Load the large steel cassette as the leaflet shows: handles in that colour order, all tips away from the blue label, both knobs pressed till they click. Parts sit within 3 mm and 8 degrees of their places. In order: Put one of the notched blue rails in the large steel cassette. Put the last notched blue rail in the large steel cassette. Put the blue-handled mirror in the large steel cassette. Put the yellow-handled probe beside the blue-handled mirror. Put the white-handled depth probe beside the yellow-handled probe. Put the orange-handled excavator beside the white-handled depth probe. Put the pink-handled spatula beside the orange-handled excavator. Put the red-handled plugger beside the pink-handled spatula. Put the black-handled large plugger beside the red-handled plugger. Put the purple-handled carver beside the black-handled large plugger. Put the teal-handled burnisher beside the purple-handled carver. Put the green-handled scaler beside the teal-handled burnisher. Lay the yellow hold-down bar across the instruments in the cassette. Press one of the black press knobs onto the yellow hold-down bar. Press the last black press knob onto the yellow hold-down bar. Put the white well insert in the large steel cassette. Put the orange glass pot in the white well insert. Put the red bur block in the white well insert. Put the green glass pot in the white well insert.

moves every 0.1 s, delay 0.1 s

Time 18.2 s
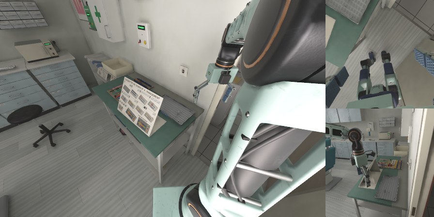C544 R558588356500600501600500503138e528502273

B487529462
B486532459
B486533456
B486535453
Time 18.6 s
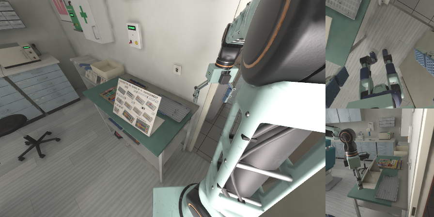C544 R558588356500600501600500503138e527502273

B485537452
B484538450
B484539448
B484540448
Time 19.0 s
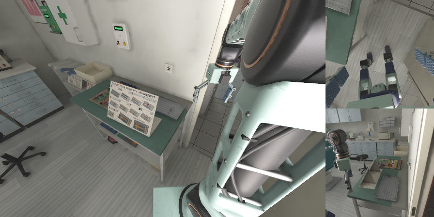C544 R558588356500600501600500503138e527502272

B483540448
B483540448
B484540448
B484539448
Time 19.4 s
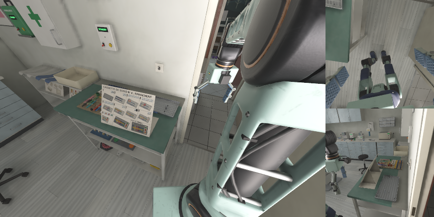C544 R558588356500600501600500503138e529502273

B484538450
B484537452
B485535454
B486534455
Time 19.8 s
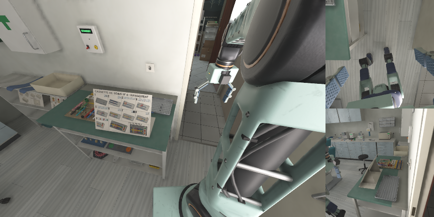C544 R558588356500600501600500503138e527502272

B487532458
B487530461
B488527464
B490524468
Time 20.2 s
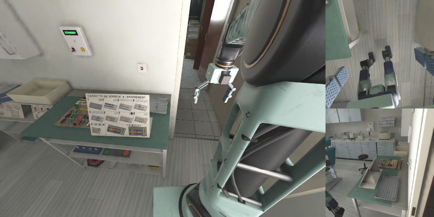C544 R558588356500600501600500503138e529502273

B491521472
B492518476
B493515480
B495512485
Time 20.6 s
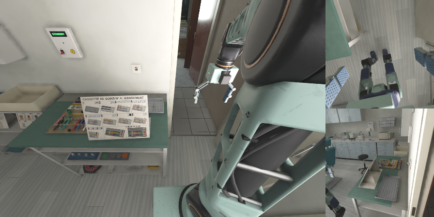C544 R558588356500600501600500503138e528502273

B496508489
B498504494
B499502498
B500502500
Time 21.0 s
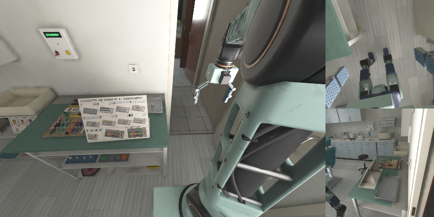C544 R558588356500600501600500503138e529502273

B501504500
B502507500
B502510500
B502513500
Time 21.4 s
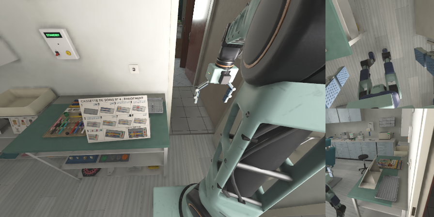C544 R558588356500600501600500503138e529502273

B502515500
B503517500
B503520500
B504523500
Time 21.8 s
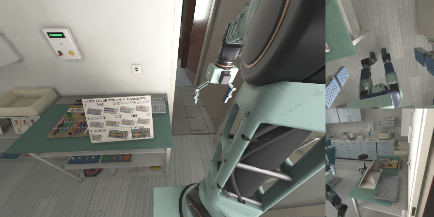C544 R558588356500600501600500503138e527502273

B504524500
B504526500
B505528500
B505530500
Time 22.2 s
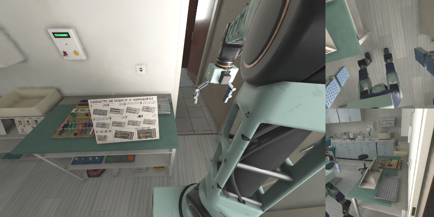C544 R558588356500600501600500503138e527502273

B505532500
B506533500
B506535500
B506536500
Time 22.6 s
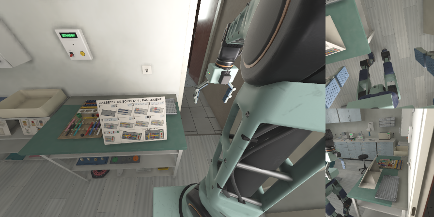C544 R558588356500600501600500503138e527502274

B506537500
B507538500
B507539500
B507540500
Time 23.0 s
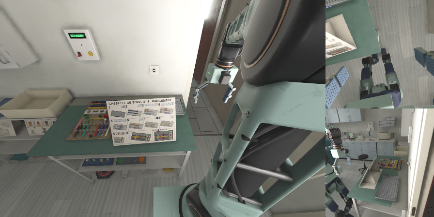C544 R558588356500600501600500503138e527502274

B507540500
B507540500
B507540500
B507540500
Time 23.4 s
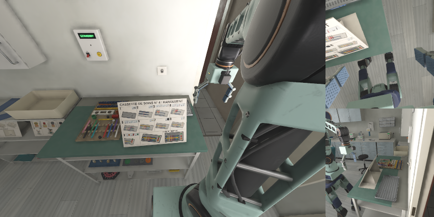C544 R558588356500600501600500503138e527502273

B506540500
B506540500
B507539500
B507538500
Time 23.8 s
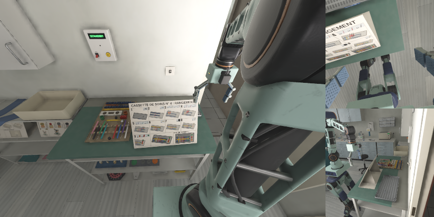C544 R558588356500600501600500503138e529502273

B507538500
B506536500
B506535500
B505534500
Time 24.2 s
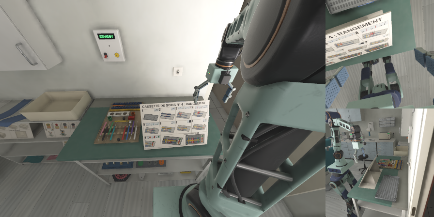C544 R558588356500600501600499503138e527502273

B505532500
B505530500
B505528500
B505526500
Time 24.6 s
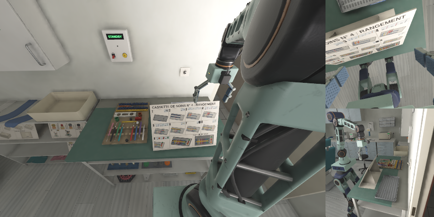C544 R558588356500600501600500503138e527502273

B504524500
B504522500
B503521500
B503518500
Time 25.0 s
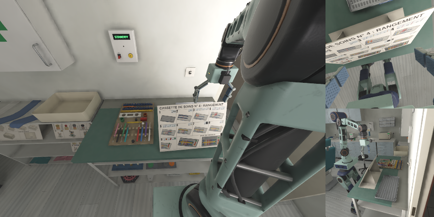C544 R558588356500600501600500503138e529502273

B503515500
B502512500
B502510500
B501508500
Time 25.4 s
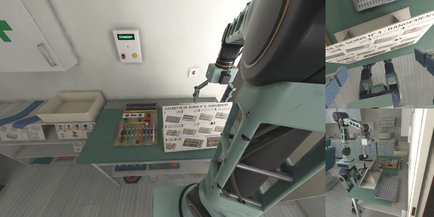C544 R558588356501600501600499503138e528502273

B501505500
hold
hold
R493500504500499500460
